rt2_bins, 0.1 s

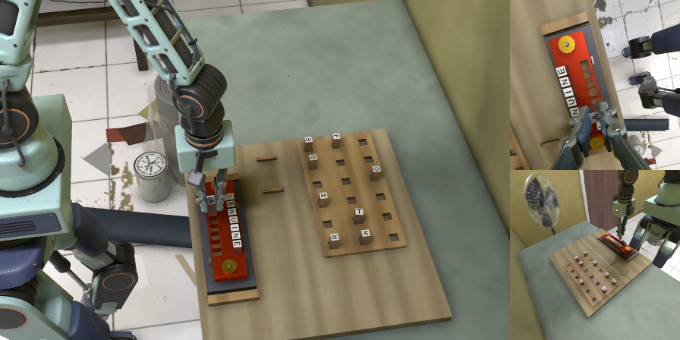R 351 -58 123, 1 0 -100, -100 1 -1, 14. Base. Camera 324 -823 1162, 9 62 -78, 99 -15 0

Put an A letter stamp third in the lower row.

0 128 128 124 128 128 128 255 128 128 128
